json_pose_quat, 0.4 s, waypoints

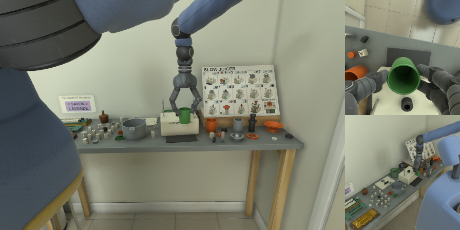R 715 -301 154, 0 1 -100, -33 94 1, 47, tips 0 -35 176, 15 34 178, -15 35 178. Base. Camera -116 -451 426, 91 23 -33, 24 -97 -4
{"arm": {"position": [0.715, -0.301, 0.154], "rotation": [0.000, -0.169, 0.986, 0.006], "gripper": 0.047, "thumb": [0.000, -0.035, 0.176], "index": [0.015, 0.034, 0.178], "middle": [-0.015, 0.035, 0.178]}, "base": [0.000, 0.000, 0.000]}

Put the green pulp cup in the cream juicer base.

{"arm": {"position": [0.718, -0.315, 0.093], "rotation": [-0.001, -0.172, 0.985, 0.002], "gripper": 0.032, "thumb": [0.000, -0.020, 0.173], "index": [0.015, 0.022, 0.175], "middle": [-0.015, 0.022, 0.175]}}
